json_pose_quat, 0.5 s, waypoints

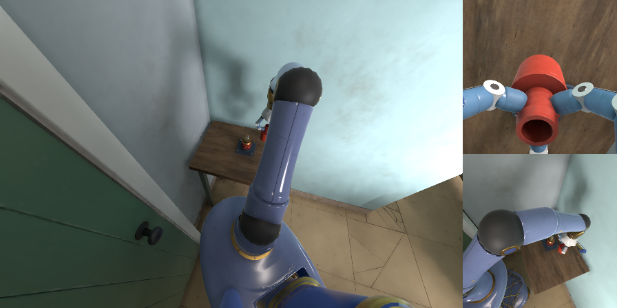R 441 -330 953, 1 -1 -100, -52 86 -1, 25, tips 0 -21 132, 15 10 131, -19 10 132. Base. Camera 5 116 1545, 52 -28 -81, -47 -88 0
{"arm": {"position": [0.441, -0.330, 0.953], "rotation": [0.002, -0.268, 0.963, -0.004], "gripper": 0.025, "thumb": [0.000, -0.021, 0.132], "index": [0.015, 0.010, 0.131], "middle": [-0.019, 0.010, 0.132]}, "base": [0.000, 0.000, 0.000]}

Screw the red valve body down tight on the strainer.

{"arm": {"position": [0.478, -0.255, 0.998], "rotation": [0.004, -0.313, 0.950, 0.000], "gripper": 0.010, "thumb": [0.000, -0.002, 0.118], "index": [-0.008, -0.005, 0.109], "middle": [0.009, -0.003, 0.107]}}
